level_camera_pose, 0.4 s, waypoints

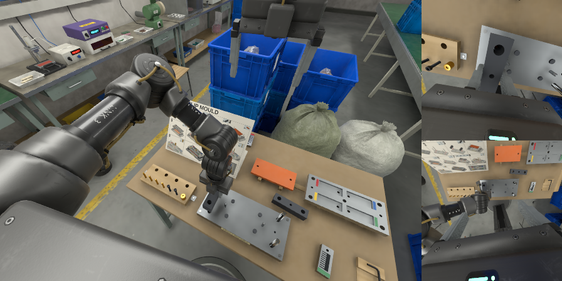R 105 165 315, 0 100 0, 96 0 -29, 110. L 18 633 282, 0 100 0, 88 0 -47, 36. Base. Camera 753, 0 76 66, 100 0 0
R526541329500600500596500471110 L505658321500600500588500453036 B500500500

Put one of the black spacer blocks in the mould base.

R526541328500600500596500471110 L504663321500600500588500453000
